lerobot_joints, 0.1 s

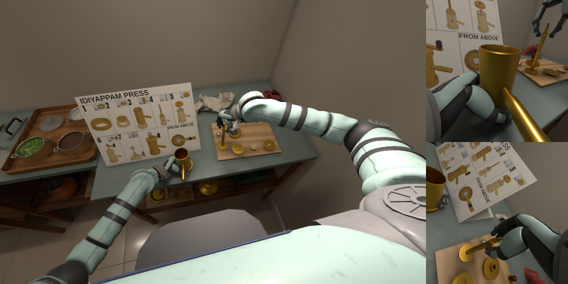R joints 43 52 -53 108 62 -69 54, 474 -154 147, 0 0 -100, 88 47 0, 22, tips 13 22 105, 20 58 106, 5 56 106. L joints 9 19 -33 88 63 -34 32, 406 23 16, -9 -77 -64, -99 12 -1, 53, tips 13 -8 104, 21 -70 105, 6 -79 106. Torso joints 363. Base. Head -13 54. Camera 76 -16 662, 55 -13 -83, -22 -98 1
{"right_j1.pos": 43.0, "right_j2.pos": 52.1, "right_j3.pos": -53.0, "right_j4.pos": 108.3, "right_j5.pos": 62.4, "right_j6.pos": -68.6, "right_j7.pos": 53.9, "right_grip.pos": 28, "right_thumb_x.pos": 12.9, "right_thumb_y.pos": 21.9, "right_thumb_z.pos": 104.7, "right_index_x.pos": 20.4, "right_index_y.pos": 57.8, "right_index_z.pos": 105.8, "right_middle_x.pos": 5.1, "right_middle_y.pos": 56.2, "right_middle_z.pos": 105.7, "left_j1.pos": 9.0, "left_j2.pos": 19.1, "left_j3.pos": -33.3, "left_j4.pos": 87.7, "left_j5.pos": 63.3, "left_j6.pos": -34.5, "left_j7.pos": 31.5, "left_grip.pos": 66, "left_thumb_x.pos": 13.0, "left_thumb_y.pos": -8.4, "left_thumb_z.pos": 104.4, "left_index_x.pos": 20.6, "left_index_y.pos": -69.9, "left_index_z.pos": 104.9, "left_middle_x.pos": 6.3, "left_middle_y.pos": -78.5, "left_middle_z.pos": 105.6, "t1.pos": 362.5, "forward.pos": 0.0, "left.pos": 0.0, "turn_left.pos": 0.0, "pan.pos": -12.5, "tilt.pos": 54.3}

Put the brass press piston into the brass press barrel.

{"right_j1.pos": 43.0, "right_j2.pos": 52.1, "right_j3.pos": -53.0, "right_j4.pos": 108.2, "right_j5.pos": 62.5, "right_j6.pos": -68.6, "right_j7.pos": 53.8, "right_grip.pos": 15, "right_thumb_x.pos": 13.0, "right_thumb_y.pos": 26.9, "right_thumb_z.pos": 104.7, "right_index_x.pos": 20.4, "right_index_y.pos": 50.8, "right_index_z.pos": 105.8, "right_middle_x.pos": 5.1, "right_middle_y.pos": 50.2, "right_middle_z.pos": 105.7, "left_j1.pos": 9.0, "left_j2.pos": 18.7, "left_j3.pos": -33.4, "left_j4.pos": 87.2, "left_j5.pos": 62.6, "left_j6.pos": -34.7, "left_j7.pos": 31.8, "left_grip.pos": 48, "left_thumb_x.pos": 13.7, "left_thumb_y.pos": -34.4, "left_thumb_z.pos": 99.5, "left_index_x.pos": 18.7, "left_index_y.pos": -64.0, "left_index_z.pos": 105.0, "left_middle_x.pos": 5.9, "left_middle_y.pos": -62.4, "left_middle_z.pos": 104.2, "t1.pos": 362.3, "forward.pos": 0.1, "left.pos": 0.0, "turn_left.pos": 0.0, "pan.pos": -12.5, "tilt.pos": 54.3}
